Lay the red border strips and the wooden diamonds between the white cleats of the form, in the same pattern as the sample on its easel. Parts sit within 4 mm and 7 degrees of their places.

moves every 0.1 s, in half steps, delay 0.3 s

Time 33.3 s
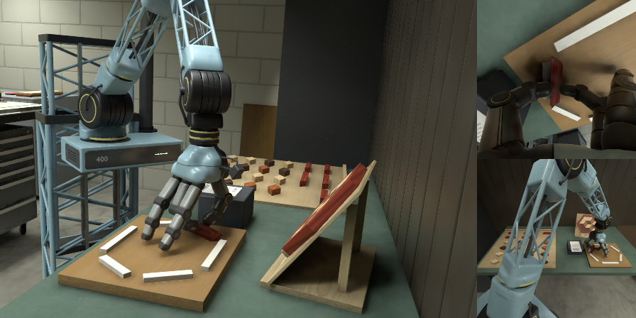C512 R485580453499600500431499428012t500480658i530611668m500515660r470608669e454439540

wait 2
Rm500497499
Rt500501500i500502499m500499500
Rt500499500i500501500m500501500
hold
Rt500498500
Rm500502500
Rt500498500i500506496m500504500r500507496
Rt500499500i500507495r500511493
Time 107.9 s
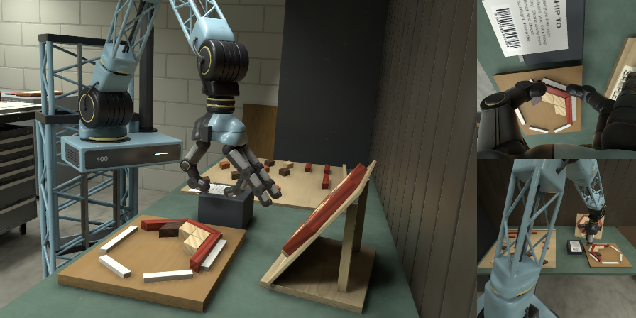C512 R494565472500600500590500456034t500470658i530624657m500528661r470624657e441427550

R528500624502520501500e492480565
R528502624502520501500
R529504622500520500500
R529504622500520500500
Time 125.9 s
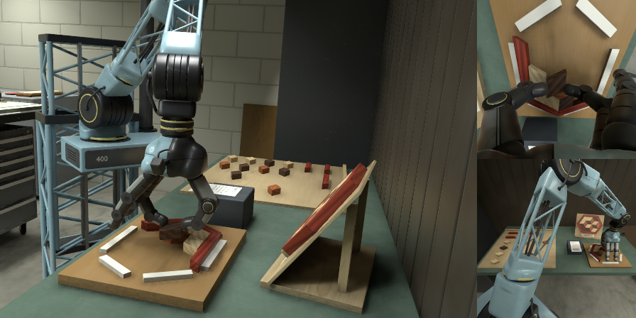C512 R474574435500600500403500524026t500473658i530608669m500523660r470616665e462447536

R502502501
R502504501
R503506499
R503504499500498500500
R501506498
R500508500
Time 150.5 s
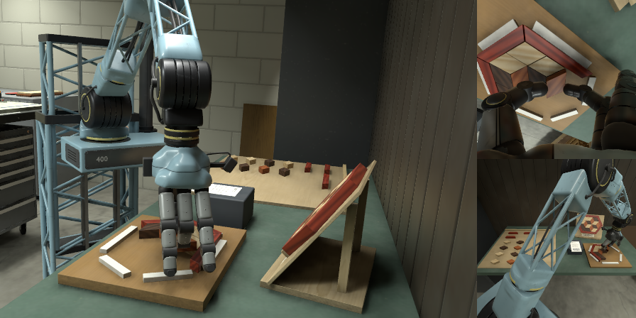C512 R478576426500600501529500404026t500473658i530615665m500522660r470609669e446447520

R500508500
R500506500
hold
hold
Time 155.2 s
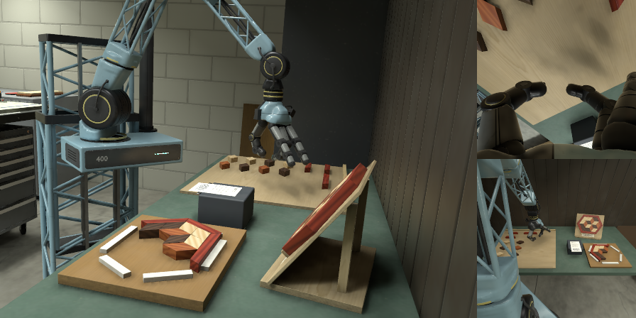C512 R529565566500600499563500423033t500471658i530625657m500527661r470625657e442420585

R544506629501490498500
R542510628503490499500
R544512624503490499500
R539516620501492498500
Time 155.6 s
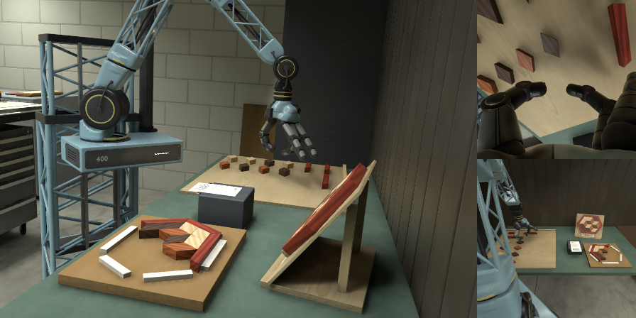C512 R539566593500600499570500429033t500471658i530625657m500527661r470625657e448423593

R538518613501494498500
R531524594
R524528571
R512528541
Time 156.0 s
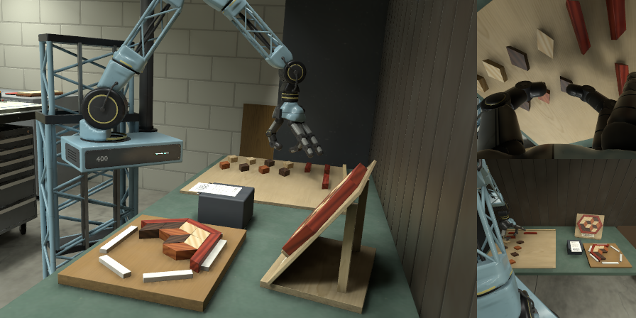C512 R548569619500600499574500433033t500471658i530625657m500527661r470625657e456428603

R504526515
R502514501
hold
R498500499500500500500
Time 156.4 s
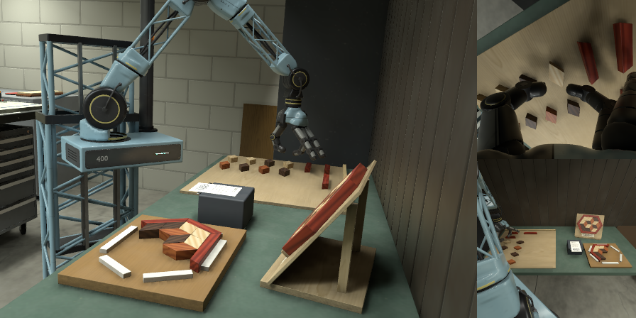C512 R553574632500600500575500434033t500471658i530625657m500527661r470625657e463434610

hold
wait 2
R500512500
R499524502500502500500
R498528504
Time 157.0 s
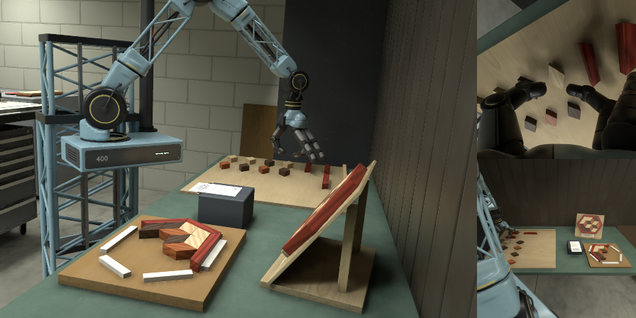C512 R553576632500600500575500434033t500471658i530625657m500527661r470625657e464434610

R498524504500504500500
R499518502
R500514500
hold
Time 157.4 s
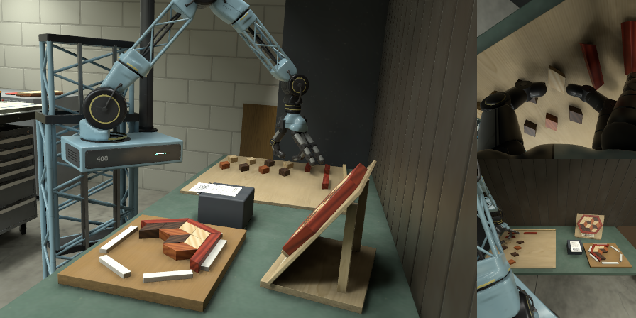C512 R553580632500600500574500433033t500471658i530625657m500527661r470625657e466436611

R498502499
Rt500501500m500498499
Rt500504500m500494499
Rm500495500
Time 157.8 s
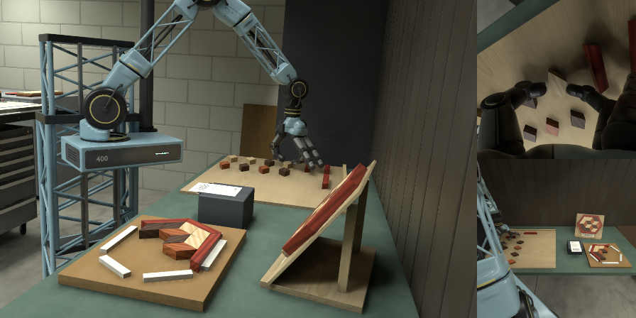C512 R553583632500600500573500432033t500471658i530625657m500527661r470625657e468437611

Rt500504500m500495500
Rt500500501m500499500
Rt500500499i500498502m500497498r500498502
Ri500494505r500493506
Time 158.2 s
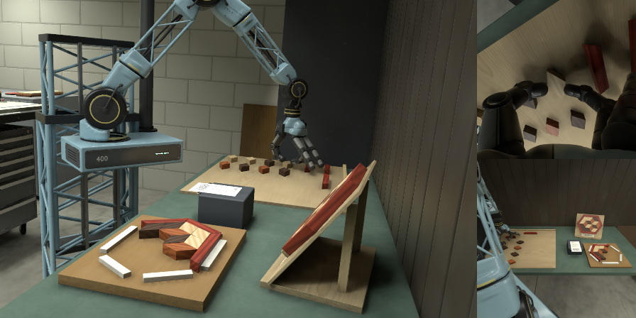C512 R553583632500600500573500432026t500473658i530625657m500523660r470625657e468437611

Rt500502499i500493506m500496499r500493506
Ri500494505r500492506
Rt500503499i500493505r500493505
Rr500494505
R500496500i500495503r500494504
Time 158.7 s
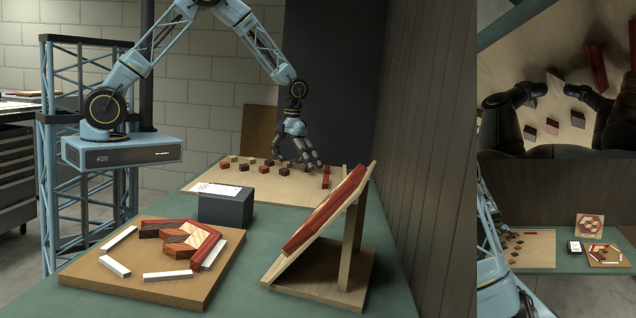C512 R553583632500600500573500432026t500473658i530619662m500522660r470618662e468437611

R501480498i500495503r500497502
R497462492r500500499
R484444464500506500500i500497502r500499501
R470436433500512500500
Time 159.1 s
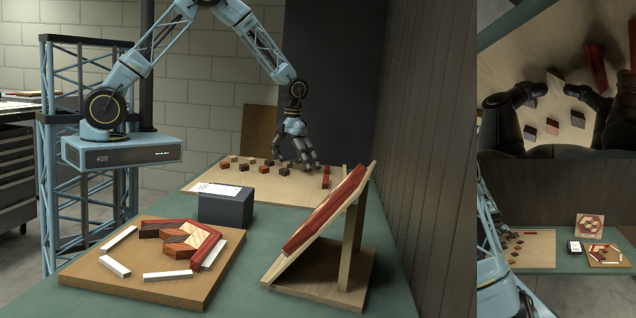C512 R553582632500600500573500432026t500473658i530612667m500522660r470610668e467437611

R459444404500522500500
R453458388502530501500r500500499
R450472380502542501500
R447478376499550502500r500500499
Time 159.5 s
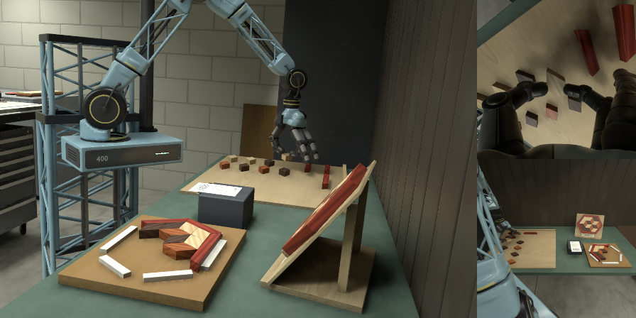C512 R550572625500600500570500429026t500473658i530608669m500522660r470610669e460431607

R447482376499554502500r500499501
R447486376499554502500
R448490374499554502500
R447492376499554502500
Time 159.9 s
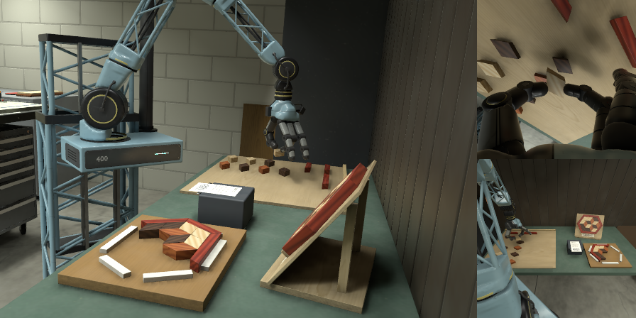C512 R539565601501600501547500412026t500473658i530608669m500522660r470609668e448423598

R447492376499554502500
R447494376499554502500
R448496374499552502500
R448498374497552501500e489498482
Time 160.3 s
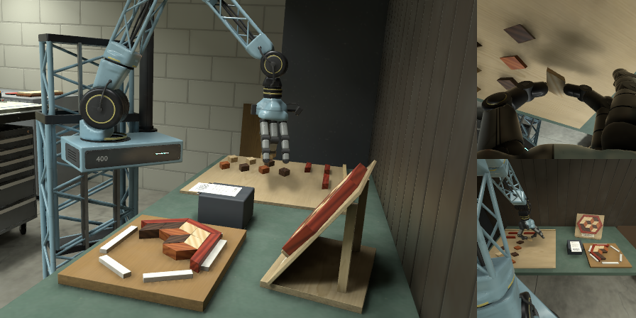C512 R527563575500600501509501400026t500473658i530608669m500522660r470608670e439419592

R447500376497554501500e495500482
R448498379499554502500e499502478
R448500374499554502500e506504472
R448500374497554501500e511506472
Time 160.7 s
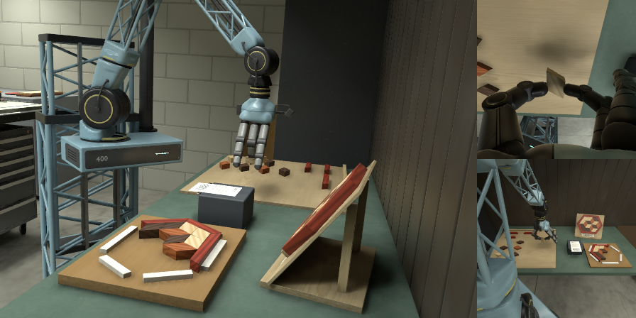C512 R516562549500600501470501405026t500473658i530608669m500522660r470608670e435418586

R447500376497554501500e516508470
R447500376498554499500e521512468
R448504374500554500500e528516464
R449504377499552502500e533518458
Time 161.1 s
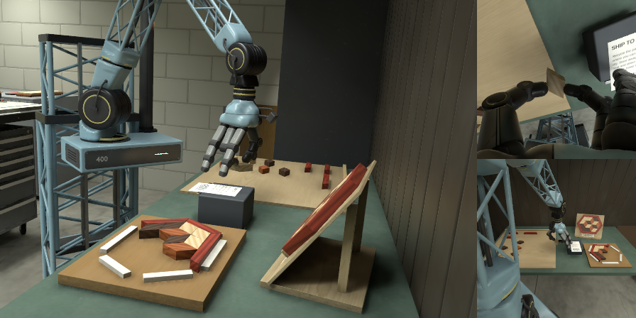C512 R504562523500600501435501424026t500473658i530608669m500522660r470608670e436419581

R447504376499552502500e535522454
R447504376497554501500
R447506376497554501500
R449506377497552501500
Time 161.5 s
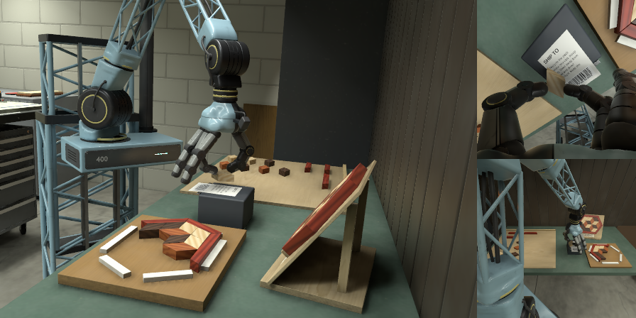C512 R492562497500600501411501455026t500473658i530608669m500522660r470608670e442422572

R447510376498548499500
R449512377498542499500
R449516381500536500500
R456520391499528502500
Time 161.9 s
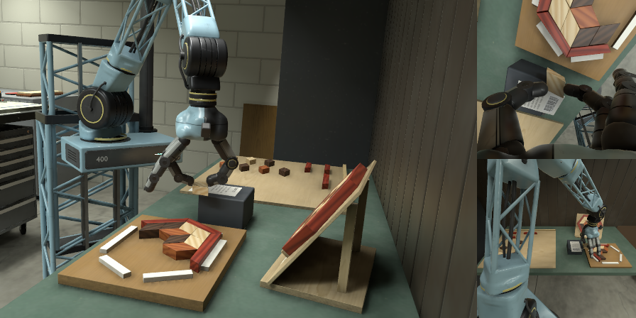C512 R481563471500600501400500493026t500473658i530608669m500522660r470608670e449428561

R462526412497516501500
R471528434498506499500
R482528463498502499500
R494528484
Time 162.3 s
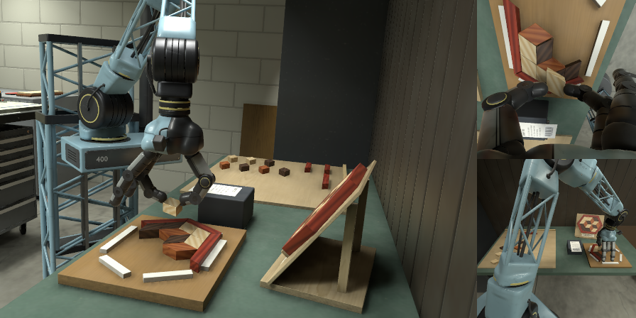C512 R470567446500600502402499520026t500473658i530608669m500522660r470608670e456438544

R501516498
hold
R500500500498500499500
hold
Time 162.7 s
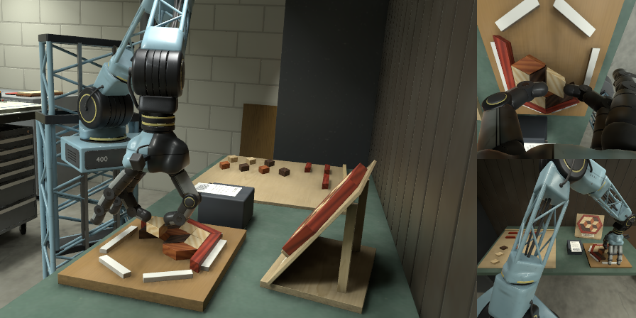C512 R466573437500600501403500523026t500473658i530608669m500522660r470608670e457444535

hold
hold
hold
hold
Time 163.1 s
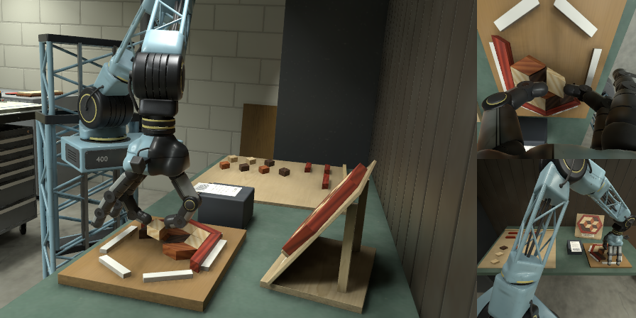C512 R466574437500600500403500523026t500473658i530608669m500522660r470608670e457444535

R502502501
R502504501500502500500
R504506502
R502506501
R501508503
R501510503
R501510503
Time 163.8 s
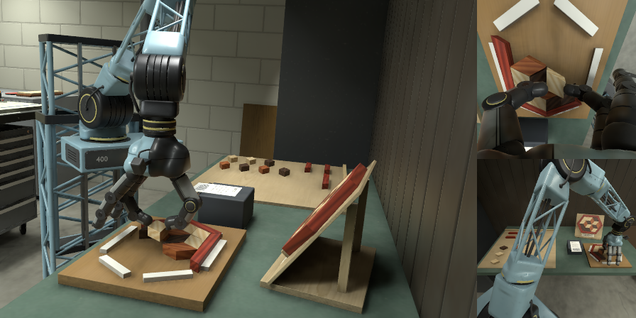C512 R466575437500600500403500524026t500473658i530608669m500522660r470608670e458444535

R502510501
R504510502
R503510504
R501510503
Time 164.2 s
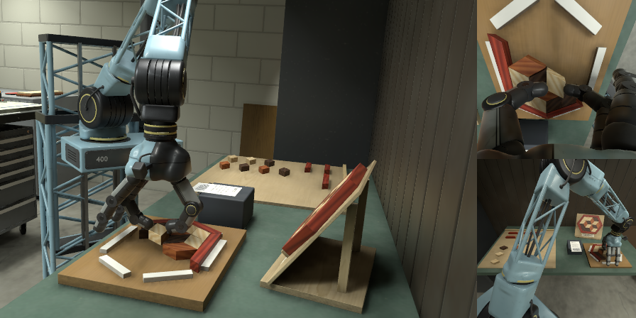C512 R467576437500600500403500524026t500473658i530608669m500522660r470608670e458445535

hold
hold
R500500500
hold
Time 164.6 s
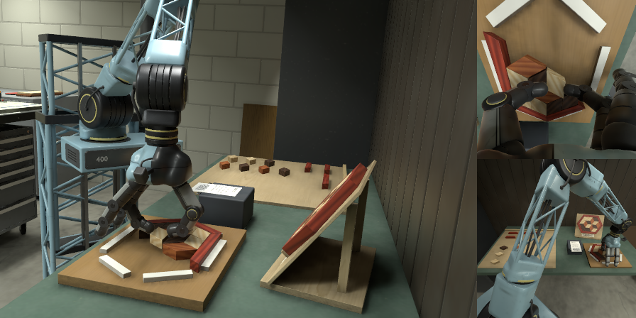C512 R467579438500600500403500524026t500473658i530608669m500522660r470608670e459446534

hold
Rt500501499m500498499
Rt500500501m500499500
Rt500499500m500501500
hold
Rt500498500m500502500
Rt500496500i500506496m500505500r500506496
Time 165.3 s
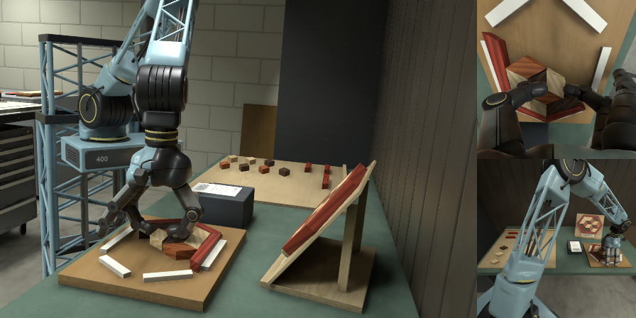C512 R467579438500600500403500524026t500473658i530608669m500522660r470608670e459446534

Ri500507496r500507495
hold
Rt500499500i500505496r500506496
Rt500501500i500506495r500507495
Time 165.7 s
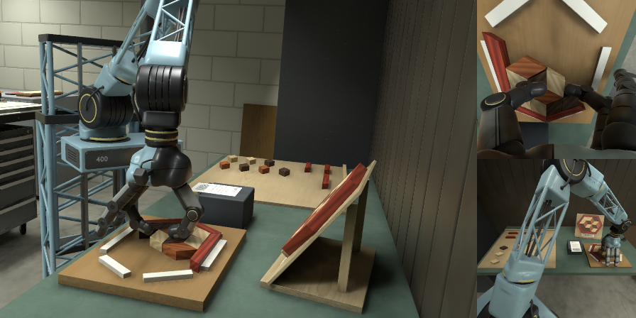C512 R467579438500600500403500524032t500470658i530611667m500526660r470611668e459446534

Ri500507494r500507494
Ri500506495r500505496
Ri500504496r500505496
hold
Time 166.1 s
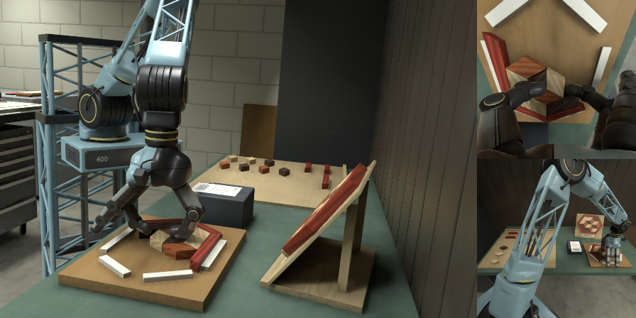C512 R467579438500600500403500524035t500470658i530620661m500528661r470620661e459446534

Rr500503497
R501490503i500501499
R503474508
R512460530t500501500m500499500
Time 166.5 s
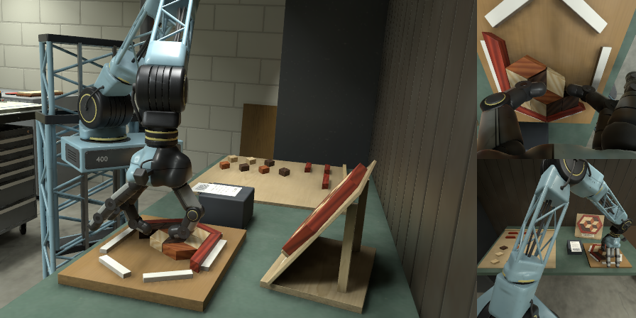C512 R467579438500600500403500524034t500470658i530624657m500528661r470624657e459446534

R527456561500496500500i500501500
R542460590500492500500
R549468609500490500500
R552478617502486501500
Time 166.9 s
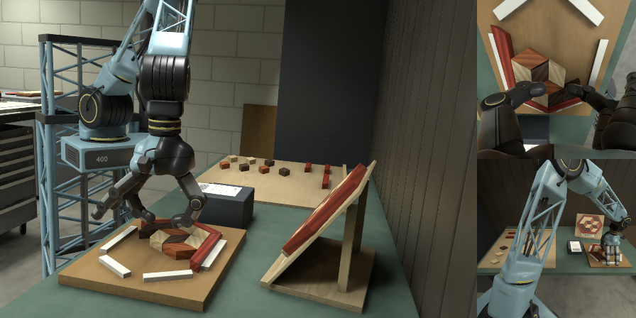C512 R470572444501600500403501523033t500471658i530625657m500527660r470625657e457440541

R552484619502484501500
R555488618502484501500
R554490620502484501500
R552492619502484501500
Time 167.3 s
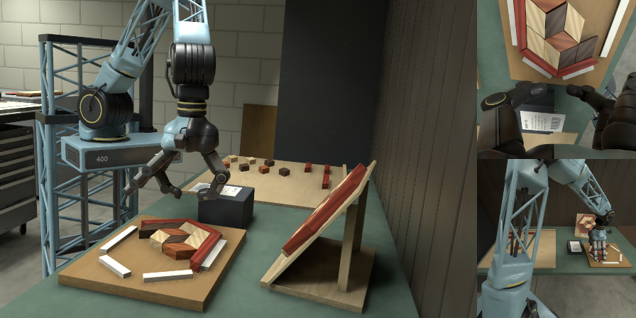C512 R480567465501600500401501516033t500471658i530625657m500527660r470625657e455433555

R552494619502482501500
R555496618500482500500
R555498618500484500500
R552498619502484501500
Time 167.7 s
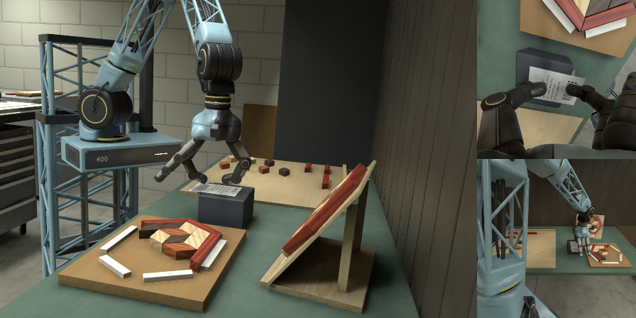C512 R493565493500600500400500502033t500471658i530625657m500527660r470625657e448425573

R552498619502482501500
R554498620502482501500e491492549
R554500620502484501500
R552502619501484498500
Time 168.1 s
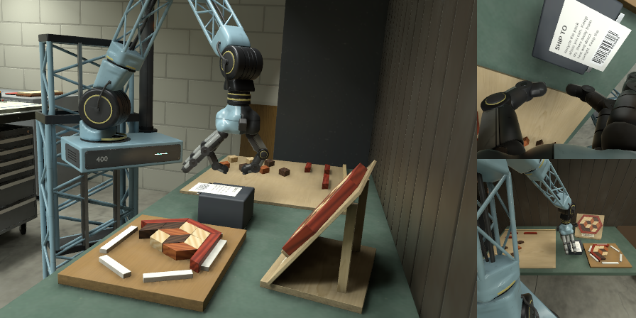C512 R503565515500600500400500491033t500471658i530625657m500527660r470625657e445422582

R553502618501484498500
R552502619503484499500
R554504620502484501500
R552504619500482500500
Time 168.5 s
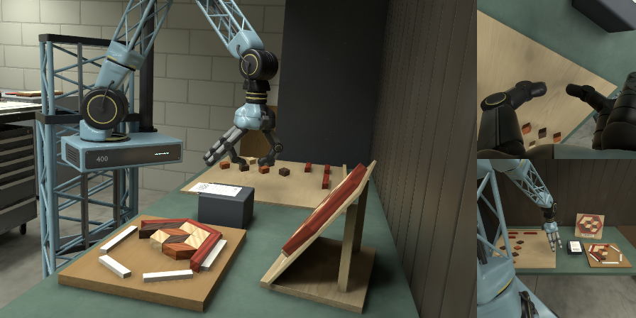C512 R517565543500600499402500478033t500471658i530625657m500527660r470625657e443421594

R552504619501482498500
R552508619503484499500
R553512618502486501500
R552514615500486500500
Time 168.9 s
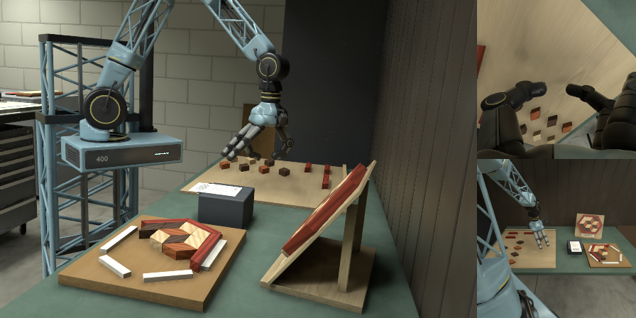C512 R527565565500600499405499467033t500471658i530625657m500527660r470625657e445422600

R548518611501488498500
R540522594503492499500
R532528572
R522530548
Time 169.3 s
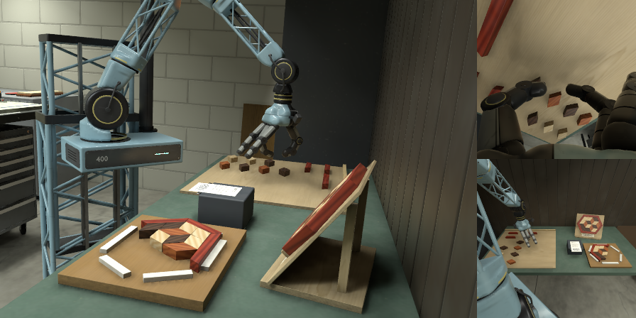C512 R539568589499600499409499458033t500471658i530625657m500527660r470625657e450426609

R511528525501500498500
R503520508
R500510500
hold
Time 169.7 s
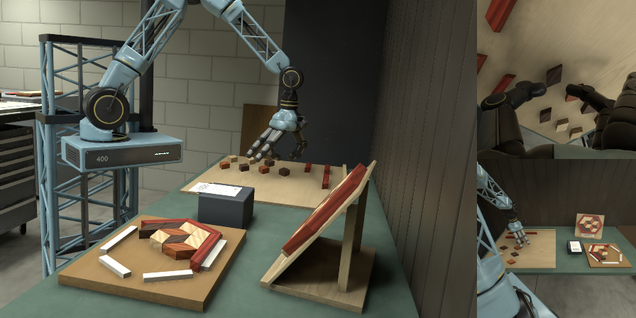C512 R545575604499600500410499456033t500471658i530625657m500527660r470625657e457431617

hold
hold
hold
R501512498
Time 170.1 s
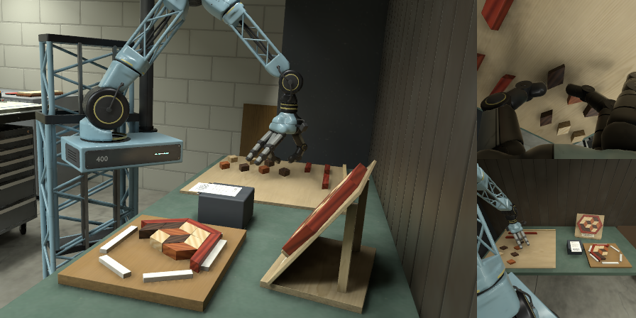C512 R545576604500600500410500456033t500471658i530625657m500527660r470625657e458432617

R501524498
R504528497500502500500
R504522497
R501516498
R498514499
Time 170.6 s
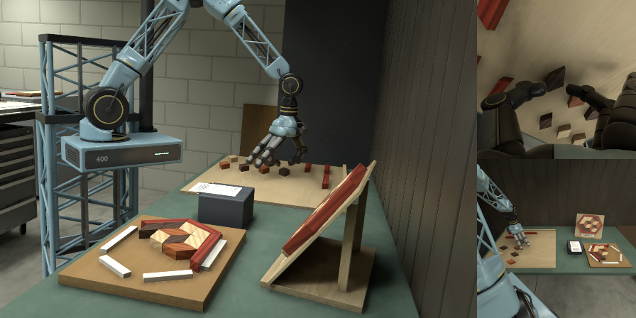C512 R546580603500600500410500456033t500471658i530625657m500527660r470625657e460433617

hold
hold
hold
Rt500503500m500496500
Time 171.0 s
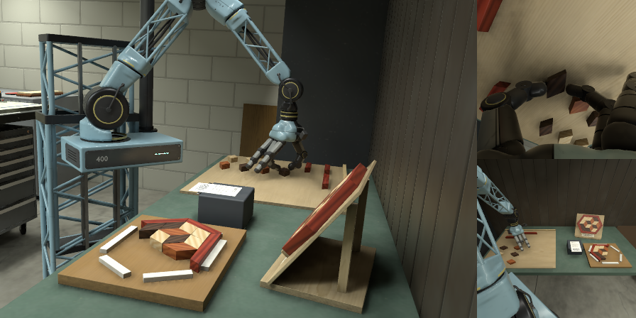C512 R546583603500600500410500456033t500471658i530625657m500527660r470625657e462434617

Rt500504500m500495500
Rt500504500m500495500
Rt500504500m500495500
Rt500500499i500499501m500497498r500498501
Rt500501498i500496504m500496497r500493506
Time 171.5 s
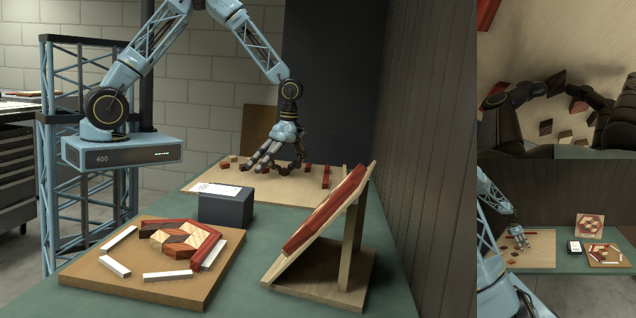C512 R546583603500600500410500456028t500473658i530625657m500524660r470625657e462435617

Ri500494505m500497498r500493506
Rt500503499i500493505m500496499r500494505
R500500500t500503499i500494505r500492506
Ri500493505r500492506
Ri500493505r500493505
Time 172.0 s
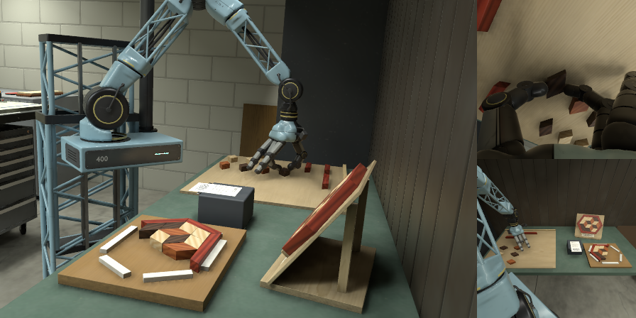C512 R546583603500600500410500456026t500473658i530621660m500522660r470619661e462435617

R500490500i500497502
R498472499i500496502
R493452481
R483436450500502500500
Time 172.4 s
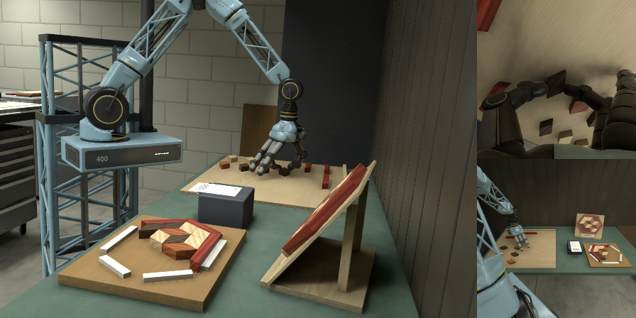C512 R546583603500600500410500456026t500473658i530612667m500522660r470611668e462435617

R473436417500506500500e457466464
R463448395500508500500e460470457
R460464382500512500500e470476455
R459476375500514500500
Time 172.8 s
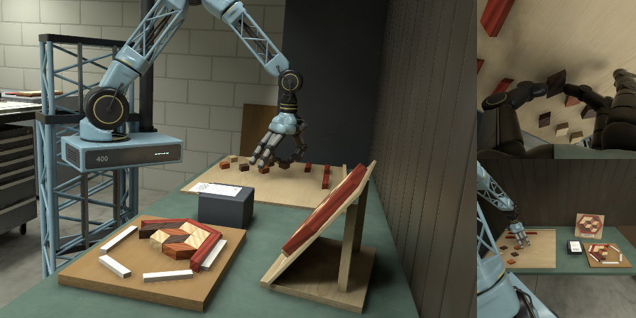C512 R545574599500600500410500457026t500473658i530608669m500522660r470609669e456430614

R459480375500514500500
R457484374499516502500
R457488374499516502500
R457492374499516502500
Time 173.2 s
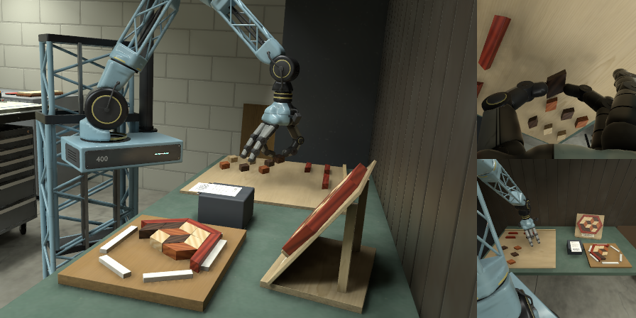C512 R536565575501600500407501464026t500473658i530608669m500522660r470609669e449424605

R457492374500516500500
R458494372500516500500
R458496372499514502500
R459498375499514502500
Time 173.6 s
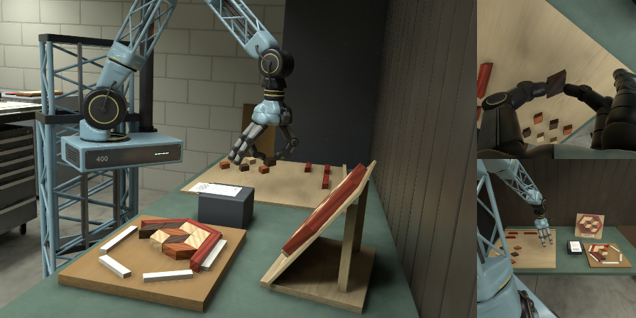C512 R526563549500600501403501475026t500473658i530608669m500522660r470609669e447423596

R459498375498516499500
R457498374498516499500
R457500374497516501500
R457500374499516502500
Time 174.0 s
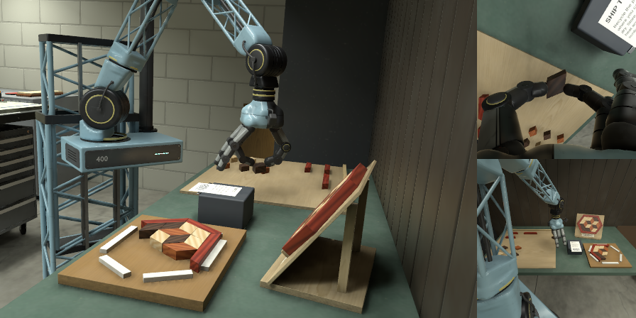C512 R517562522500600501401500485026t500473658i530608669m500522660r470609669e449424586

R457502374500516500500
R458500372498514499500
R457502374498514499500
R459504375498516499500
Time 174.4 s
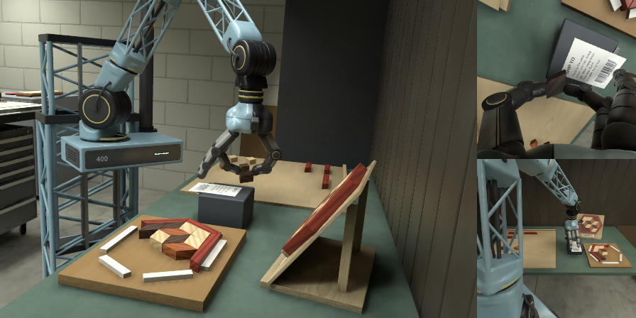C512 R508562496500600501400500497026t500473658i530608669m500522660r470609669e454427575

R457506374498516499500
R457506374498516499500
R457508374500514500500
R457510374498514499500
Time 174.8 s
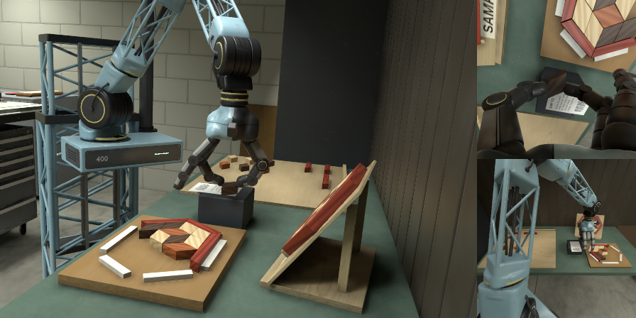C512 R498562469500600501400500508026t500473658i530608669m500522660r470609669e459433560

R460514378498512499500e516554419
R462516387498510499500
R467524401498506499500
R471528420
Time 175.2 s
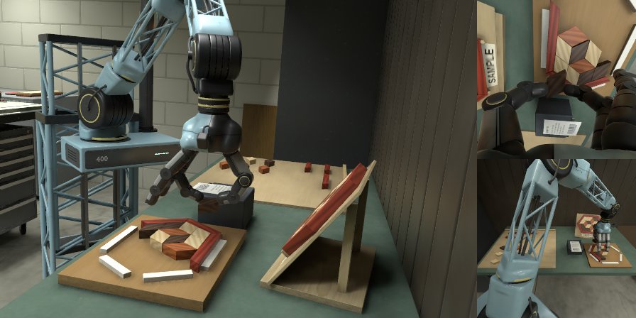C512 R489564443500600501402500519026t500473658i530608669m500522660r470609669e462443543

R482530448
R494530475
R499522493
hold
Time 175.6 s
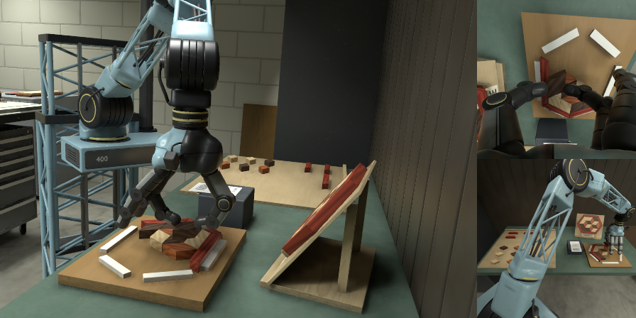C512 R480570420500600501403500524026t500473658i530608669m500522660r470609669e463456525

R499502502
hold
hold
hold
